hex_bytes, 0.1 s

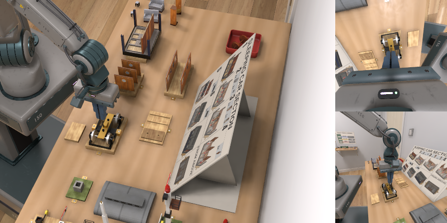R -201 1072 876, 0 100 1, -94 0 34, 2. Camera 1190, -1 77 64, 100 1 0

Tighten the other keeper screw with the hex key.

7FF803826808807586FFF
